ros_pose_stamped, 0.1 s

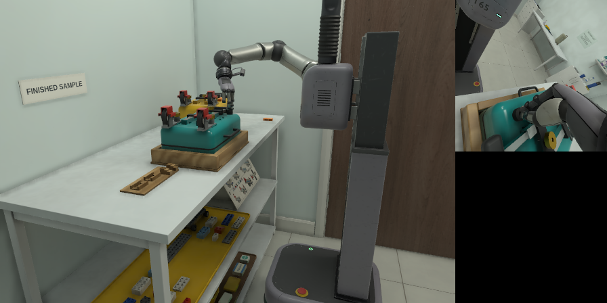R 399 10 918, 1 1 -100, -49 87 0, 0, tips 12 34 105, 19 40 105, 5 41 105, -8 34 53. Base. Camera -31 1214 1153, 33 -89 -31, -94 -34 -1
pose: {position: {x: 0.3986, y: 0.0098, z: 0.9176}, orientation: {x: -0.251, y: 0.968, z: 0.002, w: 0.005}}
gripper: {position: 0.0000}
thumb: {thumb_x: 0.0122, thumb_y: 0.0341, thumb_z: 0.1046}
index: {index_x: 0.0192, index_y: 0.0402, index_z: 0.1049}
middle: {middle_x: 0.0055, middle_y: 0.0410, middle_z: 0.1049}
ring: {ring_x: -0.0082, ring_y: 0.0343, ring_z: 0.0525}
base: {forward: 0.0000, left: 0.0000, turn_left: 0.000}

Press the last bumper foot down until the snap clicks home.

pose: {position: {x: 0.3975, y: 0.0101, z: 0.9021}, orientation: {x: -0.251, y: 0.968, z: 0.001, w: 0.001}}
thumb: {thumb_x: 0.0141, thumb_y: 0.0492, thumb_z: 0.0985}
index: {index_x: 0.0182, index_y: 0.0341, index_z: 0.1029}
middle: {middle_x: 0.0044, middle_y: 0.0355, middle_z: 0.1025}
ring: {ring_x: -0.0082, ring_y: 0.0343, ring_z: 0.0511}
base: {forward: 0.0000, left: 0.0001, turn_left: 0.000}
